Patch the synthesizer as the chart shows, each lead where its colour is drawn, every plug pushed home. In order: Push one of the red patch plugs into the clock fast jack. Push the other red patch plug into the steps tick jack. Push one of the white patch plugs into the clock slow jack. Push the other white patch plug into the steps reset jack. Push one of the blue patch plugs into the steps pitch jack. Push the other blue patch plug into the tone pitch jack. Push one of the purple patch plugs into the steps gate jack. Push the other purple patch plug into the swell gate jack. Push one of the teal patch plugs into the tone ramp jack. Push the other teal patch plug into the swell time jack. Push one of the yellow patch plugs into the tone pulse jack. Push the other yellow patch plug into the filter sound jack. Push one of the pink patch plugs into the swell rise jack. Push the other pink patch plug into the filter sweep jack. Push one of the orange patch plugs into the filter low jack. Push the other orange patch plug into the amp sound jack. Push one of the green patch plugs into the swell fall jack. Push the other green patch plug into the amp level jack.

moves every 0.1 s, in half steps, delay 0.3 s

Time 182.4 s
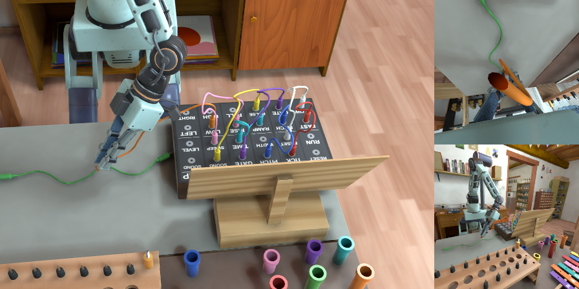C550 R451713422454584473545496411011e447589486

R596466507515524444500
R598486508513524443500
R594504506512524441500
R586520506513522439500
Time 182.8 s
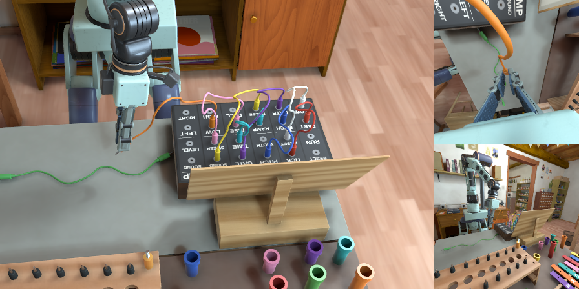C550 R465699423491599489526491404011e435584496

R570530503512518441500
R554534502511516445500
R537530503507512456500
R522522503505508470500
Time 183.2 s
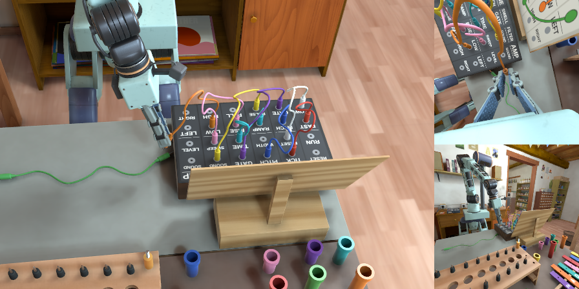C550 R485698424531595496506494400011e426587492

R512512502503504484500
R506506502502502492500
hold
hold
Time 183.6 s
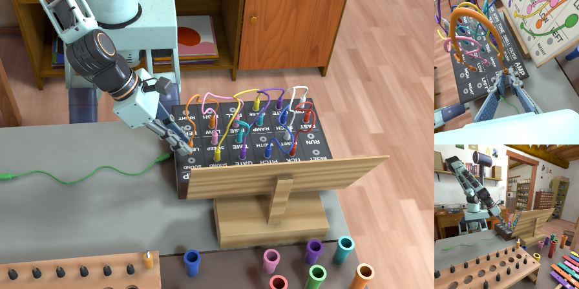C550 R494704424559581497496499400011e410598485

hold
R500506500
R500510500499500497500
R500512500
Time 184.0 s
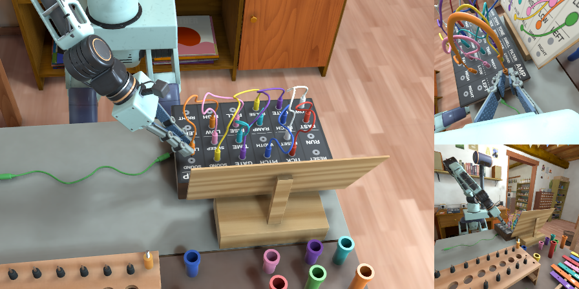C550 R494705424562579497495501400011e408599484

R500514500
R500514500
R500514500
R500516500
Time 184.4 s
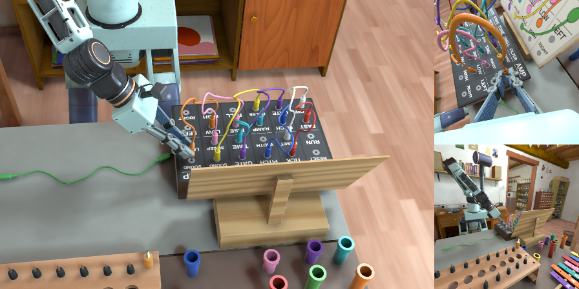C550 R494707424563578497495500400011e406601483

R500520500
R500522500
R500524500
R502526501
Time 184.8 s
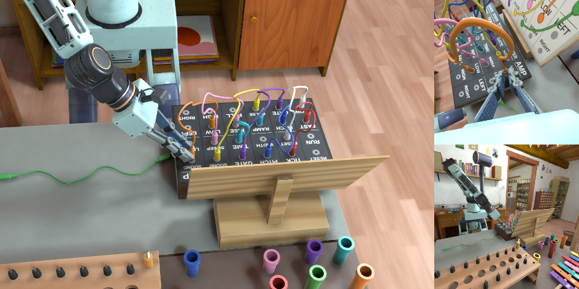C550 R494710425563578497495500400011e406603481

R502522501
R500524500501500503500
hold
hold
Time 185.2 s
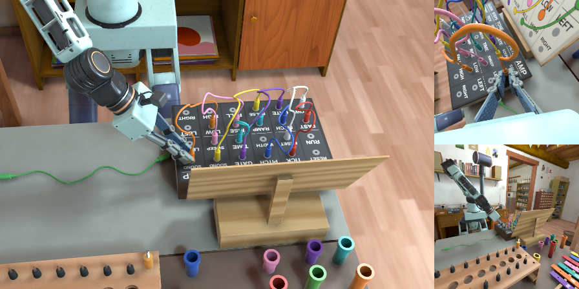C550 R494711425564577496495500400011e405604480

R502512501
R501504503501500504510
R501502503501500504509
hold
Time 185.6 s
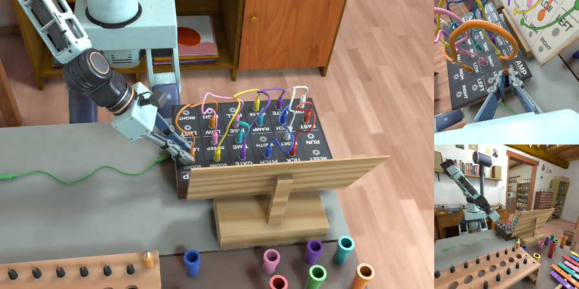C550 R494711424564576496495500400011e404605480

hold
R498498499
R494494498
R488486498502500501500
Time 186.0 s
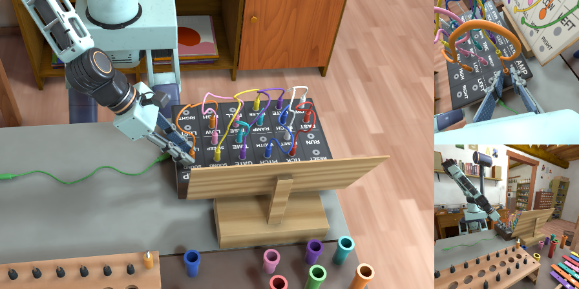C550 R495711425563578497495500400021e405604480

R481474500508506502500
R474466502513512506500
R472462504522520511500
R470462501531530514500
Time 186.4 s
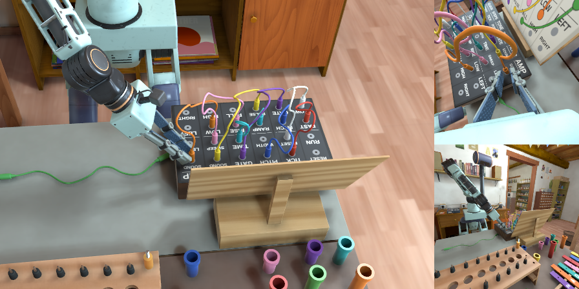C550 R493709425563578497494502400020e405603481

R474464502538536518500
R475470505542540519500
R479476506542542519500
R481480507543546517500
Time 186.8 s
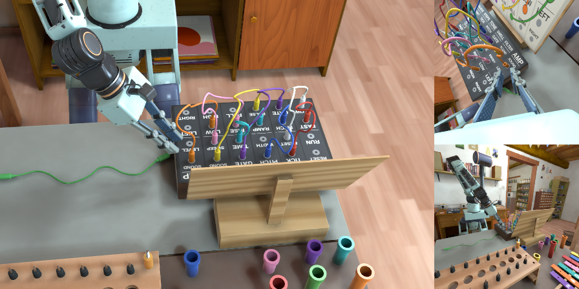C550 R486701425555583502475519405020e412595487

R484484510543546517500
R484490510541546517500
R486496510541546515500
R488502511542546513500
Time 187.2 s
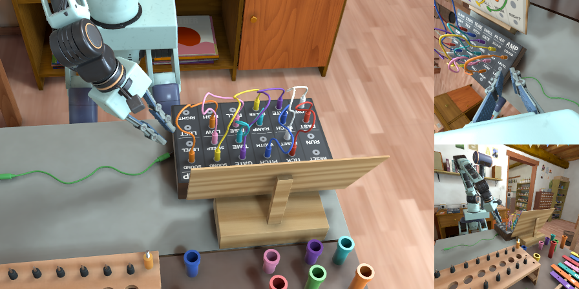C550 R482696427546588513442540429020e423590489

R493508510542548513500
R495512511542548513522
R493518510541546511500
R493524510541546509500
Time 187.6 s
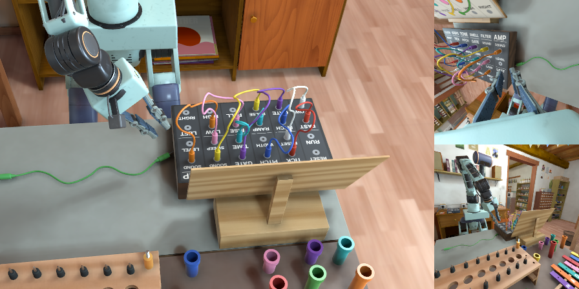C550 R479695429542587526419549468020e427592485

R495528511544544507500
R496534511546544508500e485540460
R496538507546544508500
R496542507546544506500
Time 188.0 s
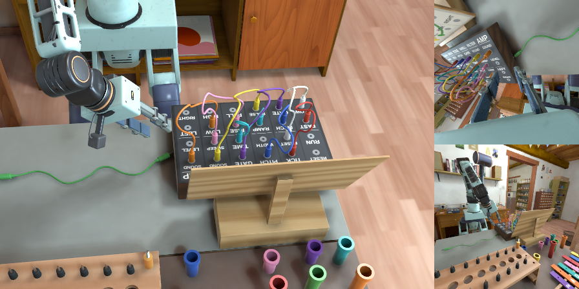C550 R478699431547580537412545514042e428596479

R498548506547542504500
R498552506547540504500
R497550503542536505500
R497544503537530503500
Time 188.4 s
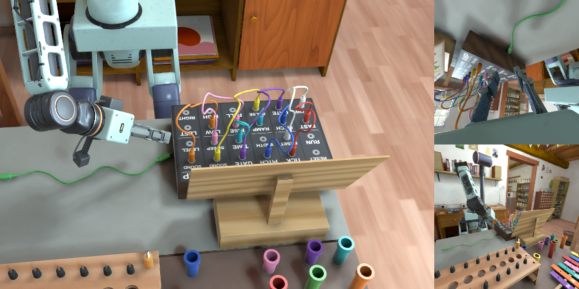C550 R477708433557568547422528556042e425606470

R499532502527522502500
R500520500516514503500
R499508502
hold
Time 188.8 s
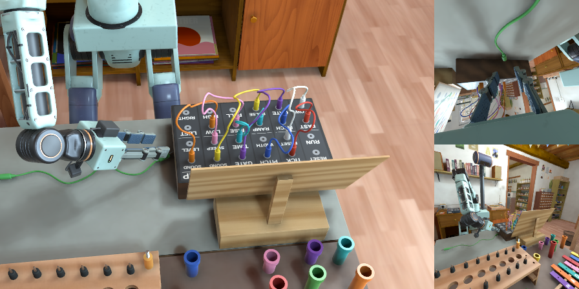C550 R477718434568554550438504579042e421618461

R500500500
R500500500500500500500
R500502500500500500479
R502504501
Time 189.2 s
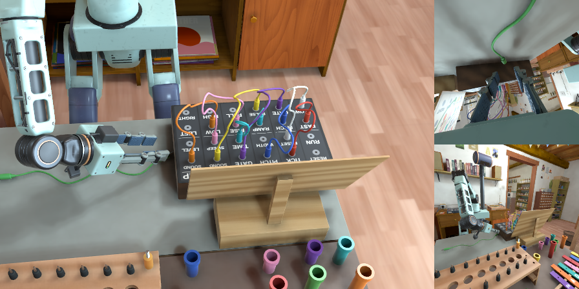C550 R477720434569552550442500581042e421621460

R505508504
R509516505
R510522507500502500500
R510524507
R507526504
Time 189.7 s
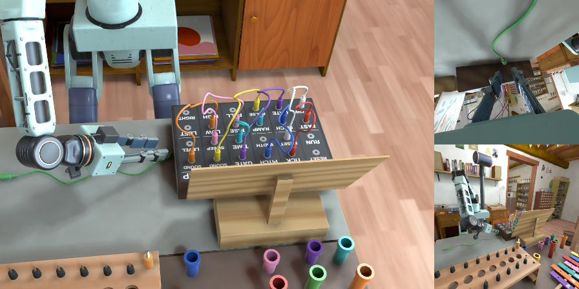C550 R477720434569552550442500581022e421621460

R504524501
R502518501
R500512500
R500508500
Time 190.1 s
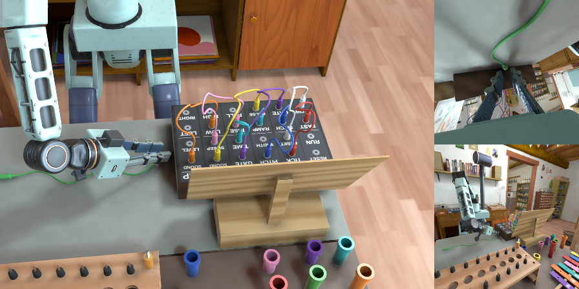C550 R479726435570552549442500582021e421624458

R500504500
hold
hold
R500504500500500500490
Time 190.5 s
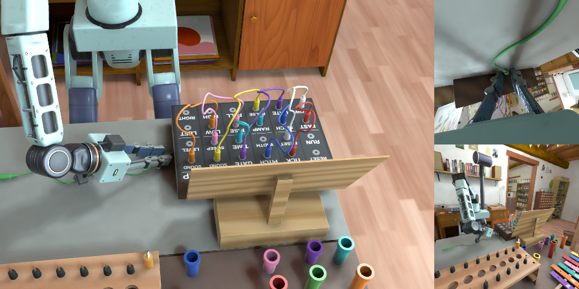C550 R479728435570552549442500582021e421626457

R500504500500500500490
R500504500499500502490
R500504500499500502494
R500504500500500500494
R500504500500500500494
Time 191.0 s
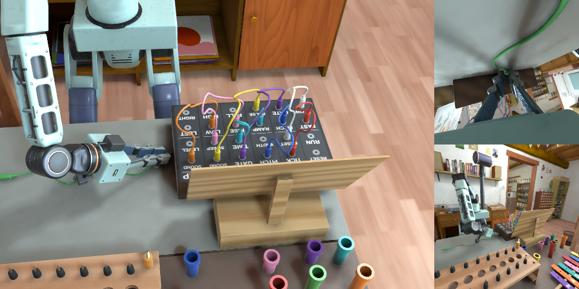C550 R479728436570552549442500582012e421626457

hold
hold
R500498500
R500490500
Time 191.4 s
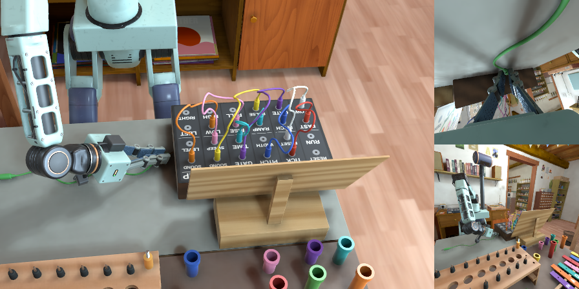C550 R479728436570552550442500582011e421626457

R500474500
R500456500497500501500
R503442505492498504500
R504428514486494510500
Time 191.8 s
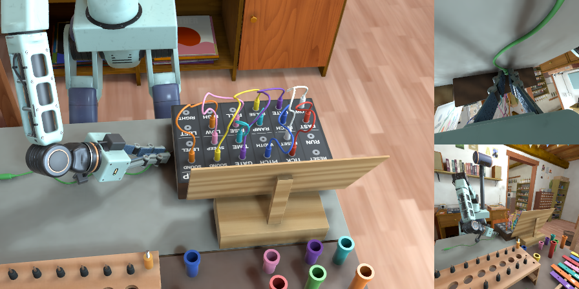C550 R479727436570552549442500582011e421625458

R507422523477490520500
R514422536466484527500
R523426547459480531500
R531432556453478536500
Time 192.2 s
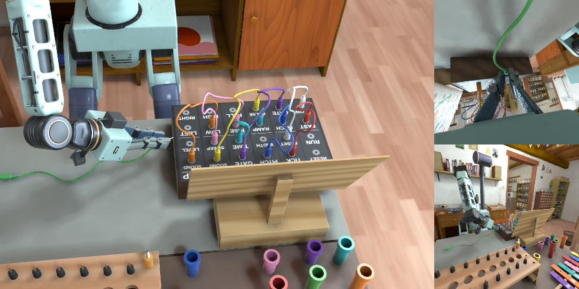C550 R480713437565561546440503580011e423612465

R544440562453474536500
R556452561456472533500
R568466563458468529500
R577480562459468525500
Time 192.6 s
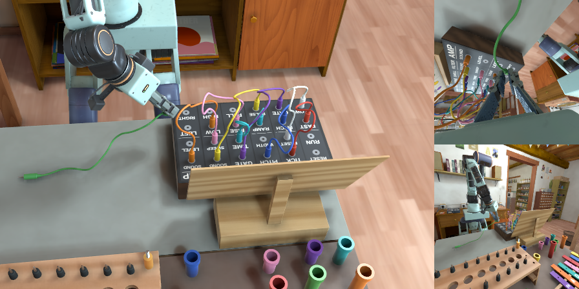C550 R485698449540587529427511568011e437586491

R581496555459468523500
R582514546457468522500
R575526534456468520500
R567534521454470519500
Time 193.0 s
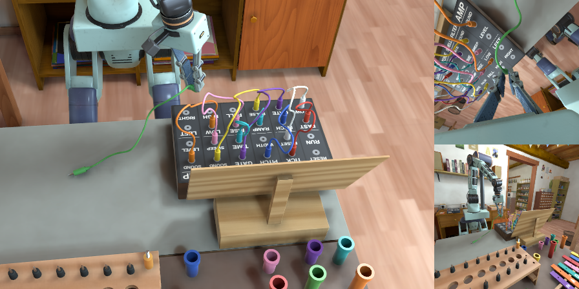C550 R500693462515599505411512544011e448576518

R553538510454474519500
R544538501455478517500
R531532495460482513500
R518522491472490508500
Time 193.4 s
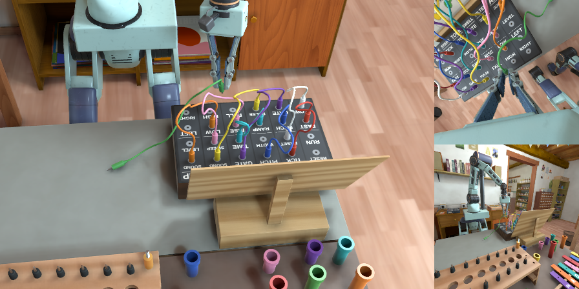C550 R515699469501596473402507519011e453576522

R507512492484494505500
hold
R501500498497500501500
hold
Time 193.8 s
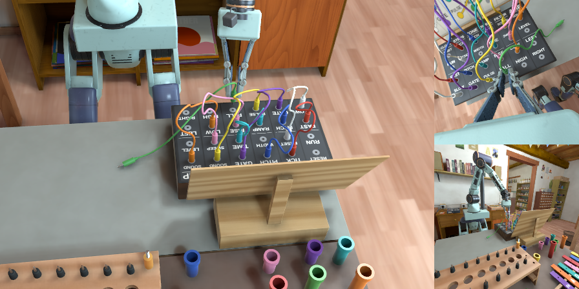C550 R521705468497586450400500506011e465579516

hold
R498504499
R498510499
R500514500
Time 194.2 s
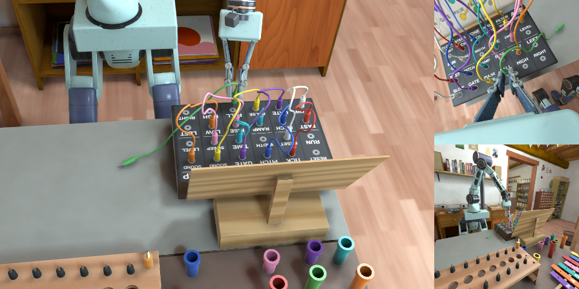C550 R522705468497585448400500505011e467580515

R500514500
R500514500
R500516500
R500518500e509508484
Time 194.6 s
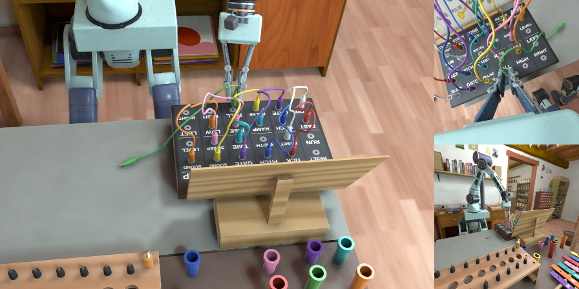C550 R521707468497585448400500506011e468581514

R498520499
R498524499
R498526499
R499530497
